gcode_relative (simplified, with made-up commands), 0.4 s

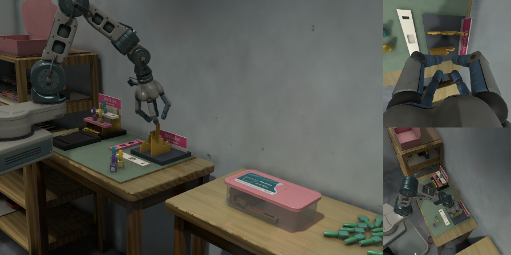R 555 -240 188, 33 -9 -94, 47 -85 25, 36, tips 0 -28 158, 27 0 158, 0 27 158, -27 0 158. Camera -843 -1136 635, 85 45 -28, 48 -88 4

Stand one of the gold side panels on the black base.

G91 G1 X4.2 Y0.3 Z-13.2 A0.2 B0.2 C0.5 S35.8
